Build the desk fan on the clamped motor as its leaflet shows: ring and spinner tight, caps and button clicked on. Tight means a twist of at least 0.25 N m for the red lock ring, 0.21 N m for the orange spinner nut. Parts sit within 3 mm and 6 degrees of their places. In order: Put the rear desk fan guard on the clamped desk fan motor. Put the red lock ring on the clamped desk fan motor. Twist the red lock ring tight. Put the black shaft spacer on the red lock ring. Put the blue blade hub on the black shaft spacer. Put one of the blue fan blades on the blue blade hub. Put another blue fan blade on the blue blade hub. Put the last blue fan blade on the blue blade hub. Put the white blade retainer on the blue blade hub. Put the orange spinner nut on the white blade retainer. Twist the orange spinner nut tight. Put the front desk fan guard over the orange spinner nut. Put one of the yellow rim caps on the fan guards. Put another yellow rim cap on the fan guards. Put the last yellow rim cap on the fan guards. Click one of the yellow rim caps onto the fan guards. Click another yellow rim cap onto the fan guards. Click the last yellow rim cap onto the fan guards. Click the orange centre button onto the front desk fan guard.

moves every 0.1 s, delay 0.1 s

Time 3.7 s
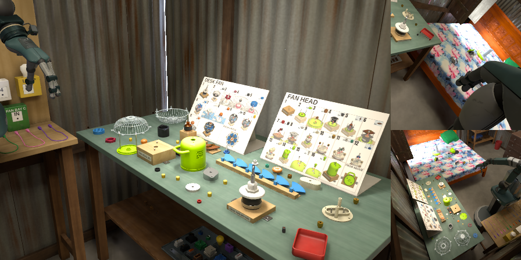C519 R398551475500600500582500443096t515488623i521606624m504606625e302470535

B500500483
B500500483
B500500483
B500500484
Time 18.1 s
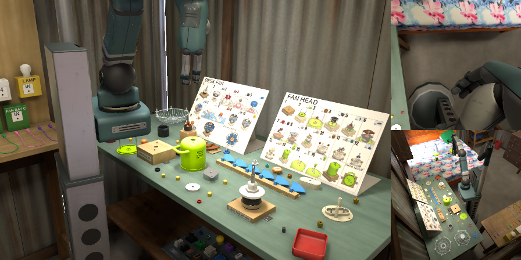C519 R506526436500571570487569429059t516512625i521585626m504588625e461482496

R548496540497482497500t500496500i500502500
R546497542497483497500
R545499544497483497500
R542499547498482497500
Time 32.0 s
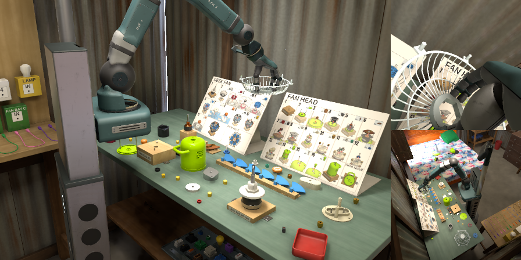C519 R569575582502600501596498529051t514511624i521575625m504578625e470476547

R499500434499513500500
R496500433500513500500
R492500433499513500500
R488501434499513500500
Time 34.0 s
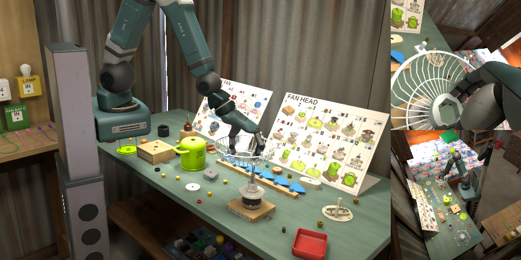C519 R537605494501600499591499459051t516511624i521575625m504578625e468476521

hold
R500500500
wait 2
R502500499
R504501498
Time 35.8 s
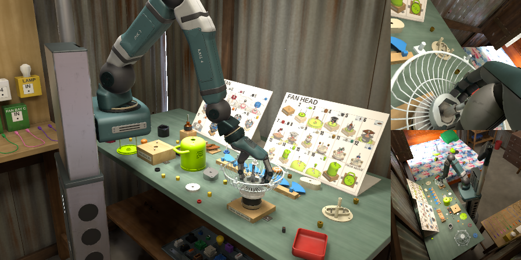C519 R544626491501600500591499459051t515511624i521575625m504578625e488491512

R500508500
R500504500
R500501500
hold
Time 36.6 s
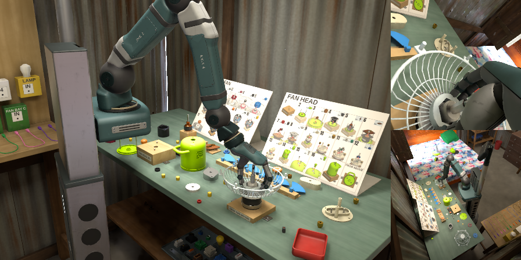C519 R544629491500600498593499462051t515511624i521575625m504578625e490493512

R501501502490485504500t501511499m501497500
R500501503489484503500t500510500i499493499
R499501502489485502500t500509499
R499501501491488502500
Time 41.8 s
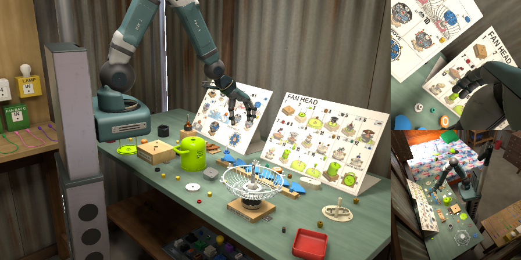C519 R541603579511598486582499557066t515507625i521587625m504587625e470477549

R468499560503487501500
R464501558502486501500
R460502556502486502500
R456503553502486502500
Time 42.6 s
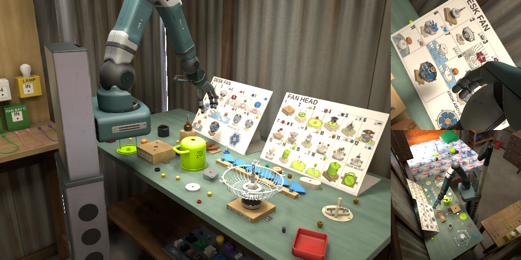C519 R510605620511599495555498583066t515507625i521587625m504587625e461477562

R442507538502486502500
R441508533501486502500
R439508530501486502500
R437509527501486503500
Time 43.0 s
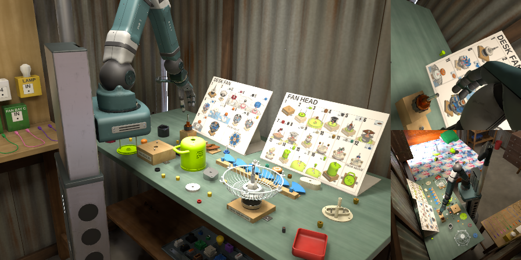C519 R484608637510600499534498594066t515506625i521587625m504587625e454478571

R435510523501486503500
R434511518501486503500
R434511514501486503500
R434512510501486502500
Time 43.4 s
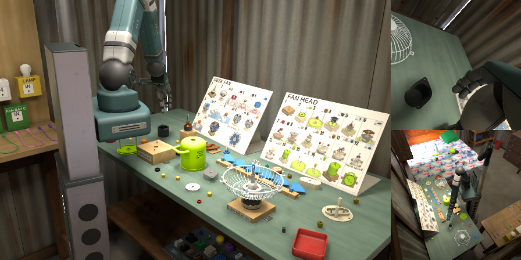C519 R458612645507600501514498599066t515507625i521587625m504587625e445480578

R433513506500486503500
R433514503500486503500
R433516499500486503500
R435518495500487503500
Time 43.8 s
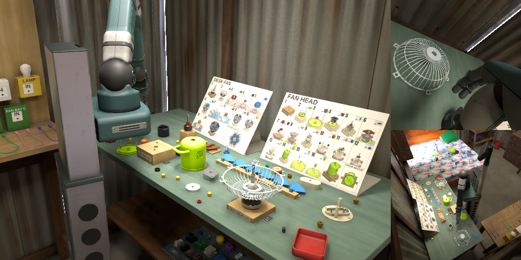C519 R430618646504600502493499600066t515507625i521587625m504587625e435484585

R437520491500487503500
R442520488500488502500
R451520488500490502500
R462519489500492502500
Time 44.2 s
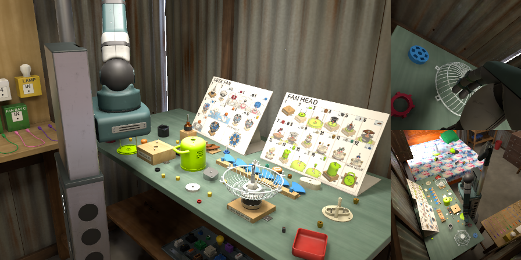C519 R407627643501600502476499597066t515506625i521587625m504587625e423490591

R473517492500494501500
R482512494500497501500
R490507496500499501500
R495503498
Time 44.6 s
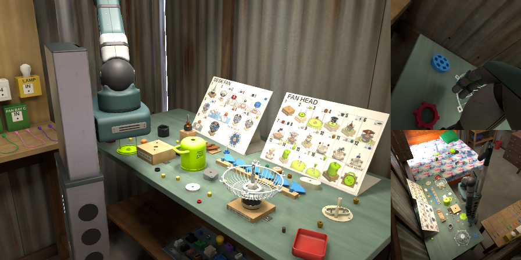C519 R399632640500600502470498595066t515506625i521587625m504587625e418494594

hold
R499500499500500500500
hold
hold
R500503501t500503500i500498500m500499500
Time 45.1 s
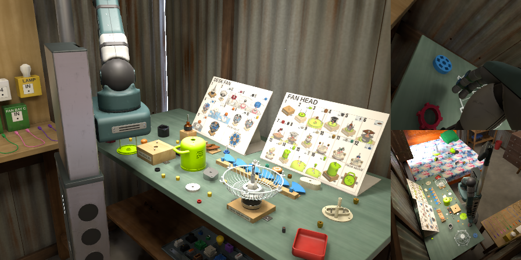C519 R399632640499600502470498595066t515506625i521587625m504587625e417494594

R499508501t500508500i500495500m500497500
R497517502t500503500i500498500m500499500
R496525503500499500500t500499500m500499500
R497527503i500502500
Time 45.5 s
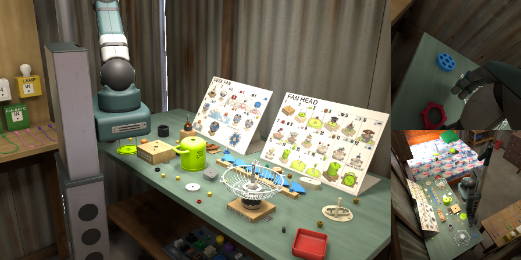C519 R398639641500600501469499595059t515511625i521584625m504586625e415500599

R498525502
R499520501
R499513501
R500507500
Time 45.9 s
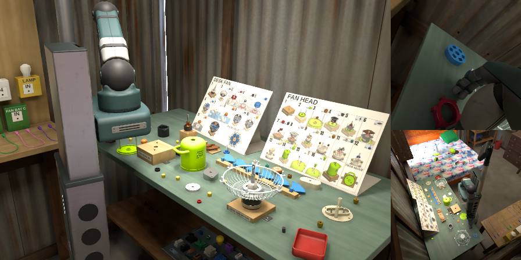C519 R397648642499600501469499595062t515509625i521585625m504586625e413508605

R500504500
hold
hold
R501500499t500505500i500495500m500495500
R501499499
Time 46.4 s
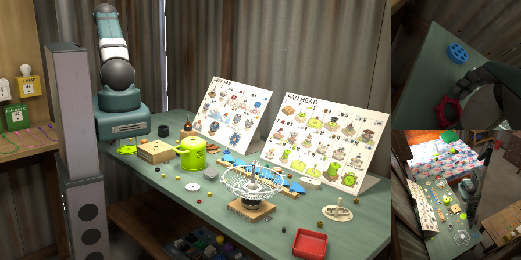C519 R397649642500600501469499595062t515508624i521585625m504585625e413509605

Ri500495500m500495500
Rt500504500i500495500m500495500
Rt500504500i500495500m500495500
Rt500504500i500495500m500495500
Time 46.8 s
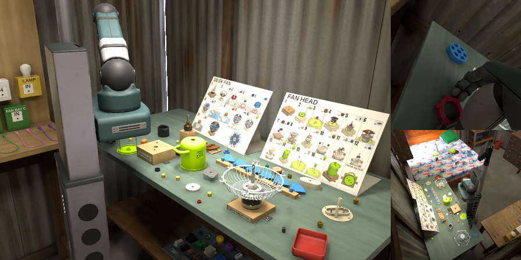C519 R397649642499600501469499595050t515513625i521578626m504579625e413509605

Rt500499500i500495500m500500499
Ri500495500
Ri500495500
Rt500501500i500499500
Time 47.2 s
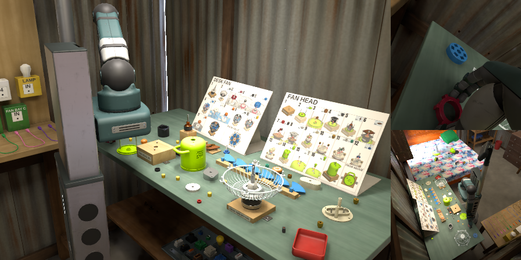C519 R397649642499600501469498595048t515512625i521573626m504578625e413509605

Rt501507499i500498499m500499500
Rt501512499i500495499m500497500
Rt501515498i500492498m500496500
Ri500491498
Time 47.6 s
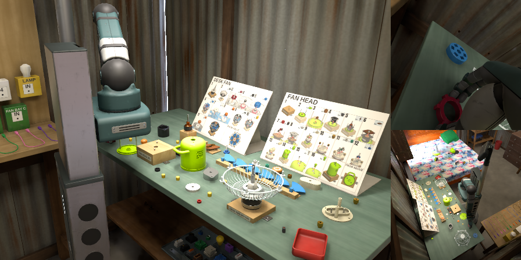C519 R397649642499600501469498595046t515515624i521573625m504578625e413509605

Ri499490498m500494499
hold
R500498500
R500494500t500513498
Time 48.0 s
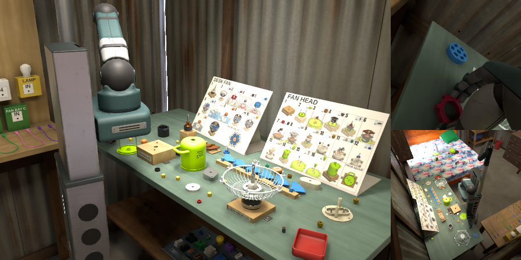C519 R397649642499600501469498595044t515515624i521572625m504577625e413509605

R503484500500501500500
R509473500500502500500
R519462501500504500500
R528456501500507500500
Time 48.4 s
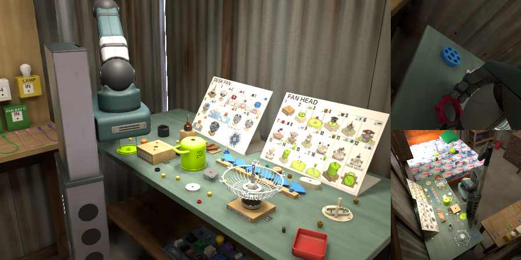C519 R400640642499600502471498596044t515515624i521571625m504577625e418498598

R537455501500509500500
R545457500499511500500
R550460498499513500500
R553462496500514500500
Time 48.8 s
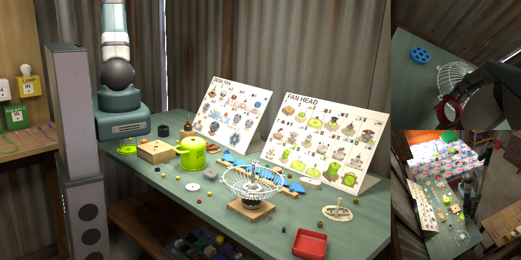C519 R416620642499600502486498599044t515515624i521571625m504577625e430483583

R555465494500514499500
R557468491499514499500
R558470488499515499500
R558471485500516499500
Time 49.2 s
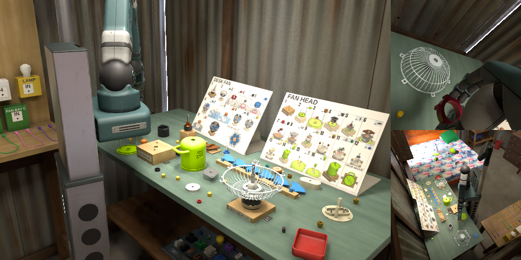C519 R439605638500600502507499600044t515515624i521571625m504577625e438474566

R558473481500517499500
R559474478500517499500
R558476475499517499500
R558477473499518499500
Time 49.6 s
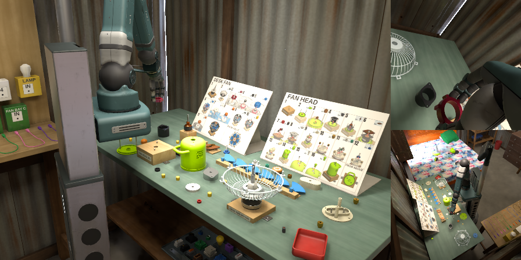C519 R462594630500600502532498595044t515515624i521571625m504577625e440470550

R558479469499518499500
R557481466499518499500
R555482463500519499500
R554483460500519499500
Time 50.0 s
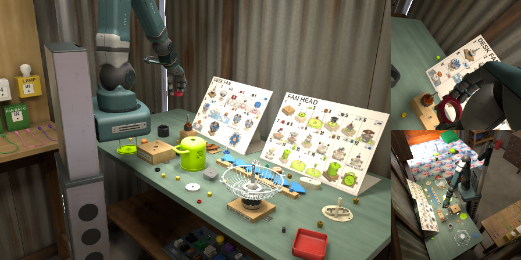C519 R484585617500600502556498583044t515515624i521571625m504577625e437468538

R553486457499519499500
R552488455499519500500
R550490452499519500500
R547492450499519499500
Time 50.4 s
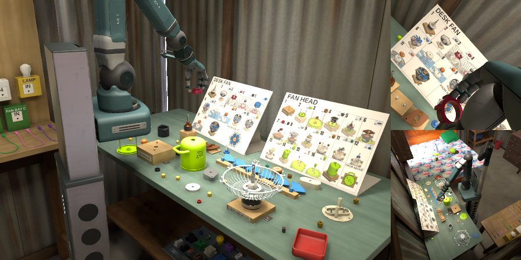C519 R505579600500600502577499564044t515515624i521571625m504577625e434468535

R545495447499519499500
R543499445499519499500
R540504443499519499500
R538506441499519499500
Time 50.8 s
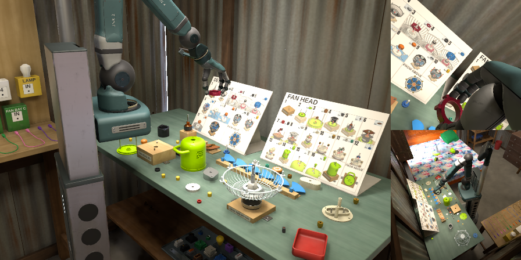C519 R522577579501600501592499540044t515515624i521571625m504577625e436468536

R534509439499518499500
R530511437499518499500
R527512436499518499500
R524513435499517500500
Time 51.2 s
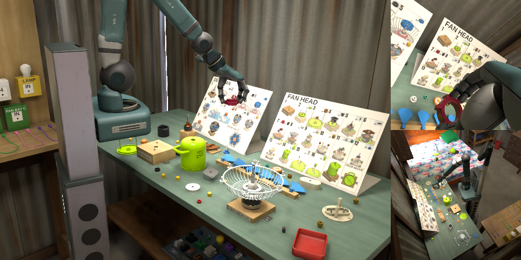C519 R535581555501600501599499514044t515515624i521571625m504577625e444469537

R520515434499517500500
R516517435499516500500
R512519435499516499500
R509521434499516499500
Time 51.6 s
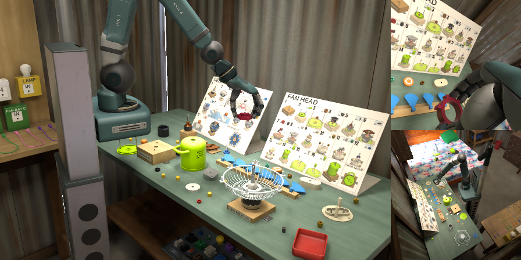C519 R543588529501600501599499489044t515515624i521571625m504577625e456471533

R505523436499515500500
R502525439499514500500
R499525447499512500500
R498524457499509500500
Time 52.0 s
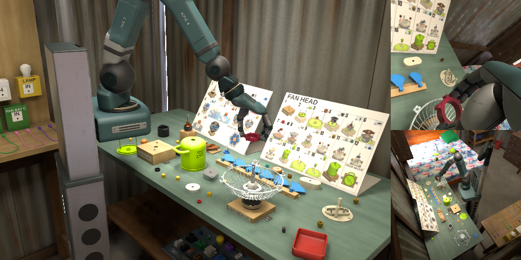C519 R545598504501600501595500468044t515515624i521571625m504577625e467475525

R498521468499506499500
R498517478499504499500
R498511487499502500500
R498506493500501500500
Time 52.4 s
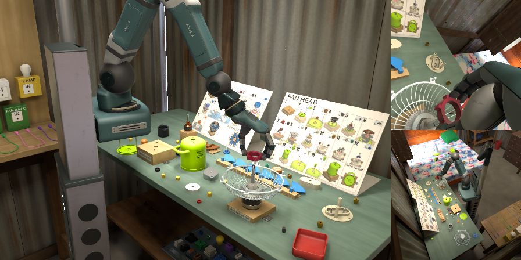C519 R544606493501600500592499460044t515515624i521571625m504577625e473479519

R499502496i500492499m501494499
hold
R500500499500500500500
hold
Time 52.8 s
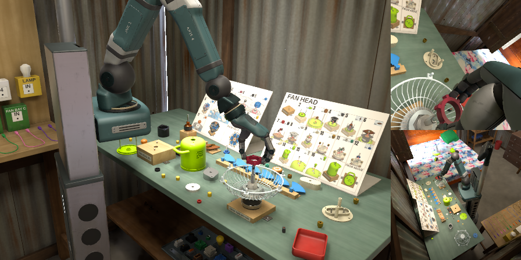C519 R544607491501600500591499459044t515515624i522571626m504577625e474479519

hold
R500502501
R500505501
R500512501
R500520501
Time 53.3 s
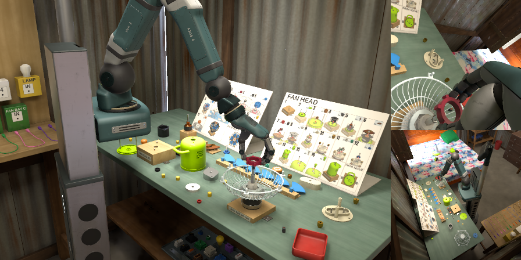C519 R544608492501600500591499459044t515515624i522571626m504577625e476480518

R500526501
R500529501
R500527501
R500523500
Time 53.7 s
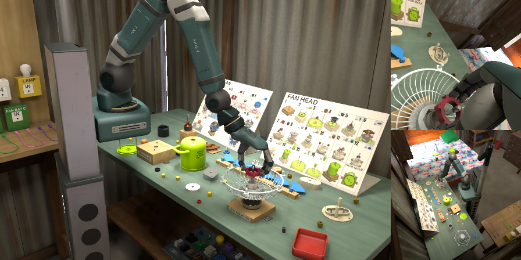C519 R544620492501600500591499459044t515515624i522571626m504577625e485487514

R500516500
R500511500
R500507500
hold
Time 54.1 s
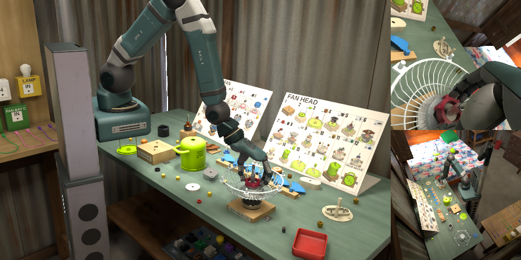C519 R544626492501600500591499459044t515515624i522571626m504577625e489491512

R500501500
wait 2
Rt501511499i499494498m500496498
Rt500504500i500498500m500498500
Rt500499500i500501500m500501500
Rt500497500i500503500m500503500
Rt500495500i500505500m500505500
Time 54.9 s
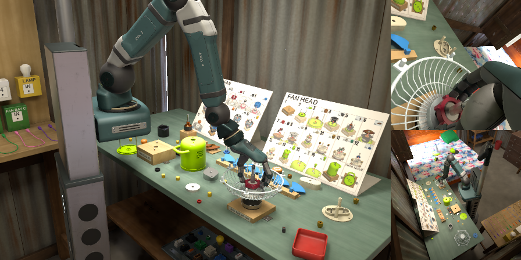C519 R544627492501600500591499459047t515513624i522572626m504578625e489491512

Rt500490500i500517500m500511500
Rt500495500i500514500m500507500
Rt500498500i500509499
Rt500502500
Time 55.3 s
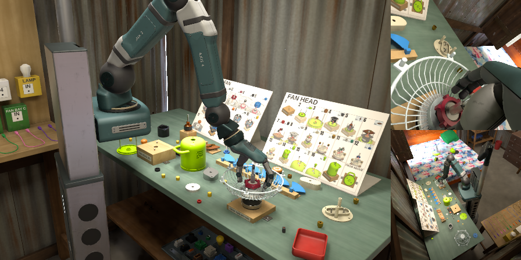C519 R544627492501600500591499459066t515506624i522587625m504587625e489491512

Ri500499500m500499500
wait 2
R500498498498495505500
R500496495497489512500
R502492492494480520500
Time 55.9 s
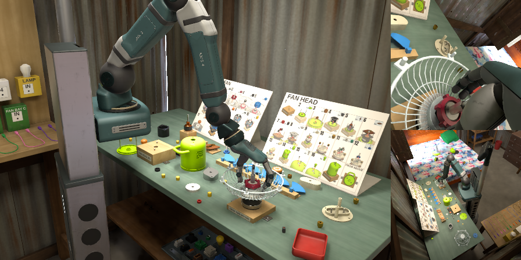C519 R544627491496600498593503464063t515507624i522586625m504586625e488491512

R505489491493469526500
R508489492493461527500
R510491495494455525500
R511493498495452522500
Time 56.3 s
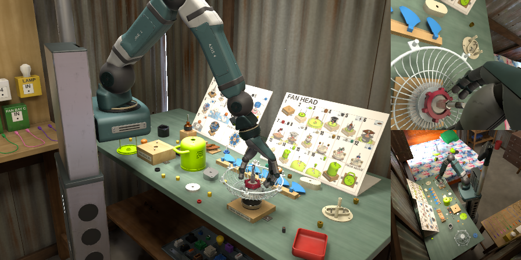C519 R545622487466591478592537510063t515507624i522586625m504586625e490492513

R511495499498450520500
R512498502499448517500
R512500504501447514500
R509500507501445509500
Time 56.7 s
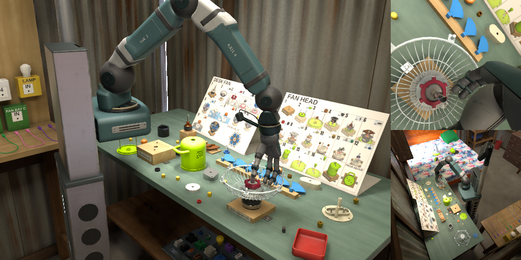C519 R550620486471581448548559565063t515507624i522586625m504586625e497498514

R507500509500443504500
R504501511500442501500
R502501513500443500500
R501501513500445500500
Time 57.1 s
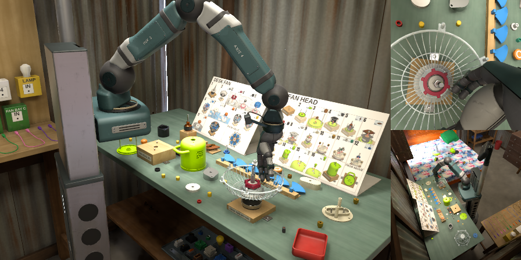C519 R555620490517580442478560577063t515507624i522586625m504586625e497497518

R498501512500449500500
R497502507500464500500
R496502501500481500500
R497502497500493500500
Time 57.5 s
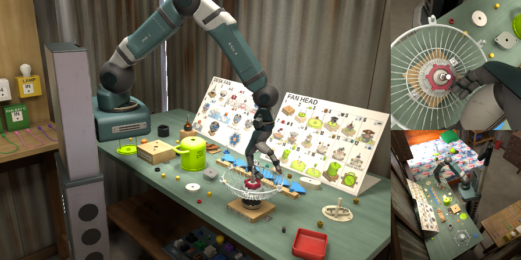C519 R555621495548580463437560549063t515507624i522586625m504586625e495495519

R498501496
hold
hold
R499501498500503500500i501501500
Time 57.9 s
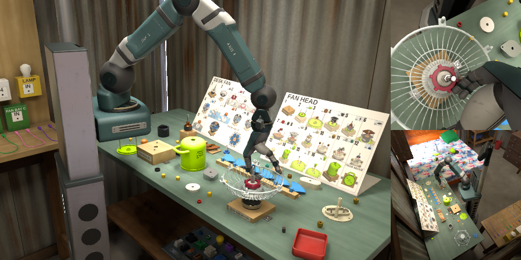C519 R554621494549580465435560546063t515507624i520586625m504586625e495495518

R499501497500507500500
R500502494500516500500
R500502491500528500500i502501500
R501502487500539500500
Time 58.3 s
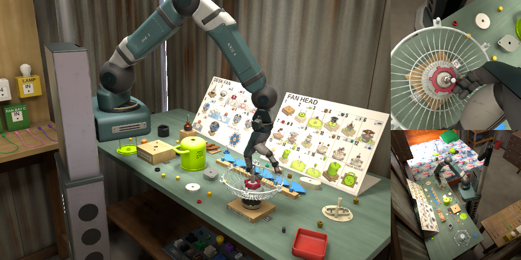C519 R554621492542580457444560557064t515507624i520586625m504586625e496496518

R500501484500547499500
R497501482500552499500
R494501482500554500500
R490501483500554500500
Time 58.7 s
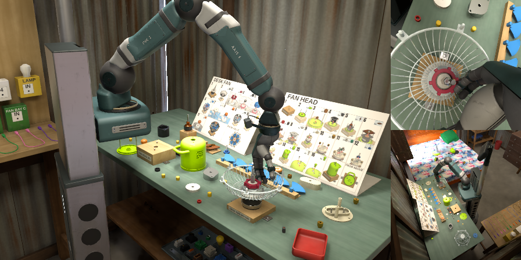C519 R552621485504580440496560580064t515507624i521588625m504586625e497499514

R487501485500554500500i502498500
R484502489500554500500
R482502492500554500500i501497500
R481501496500553500500
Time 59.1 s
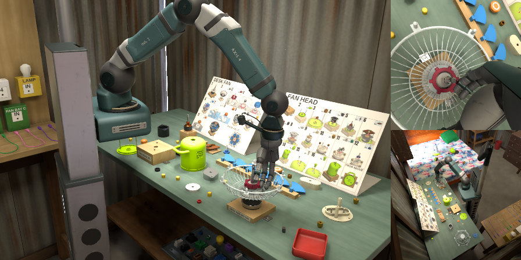C519 R546622481464580452549560563064t515507624i521588625m504586625e496500510

R480501499500553500500i501497501
R481501503500553501500
R483501507501552501500i501496501
R485501510500552500500i500496500
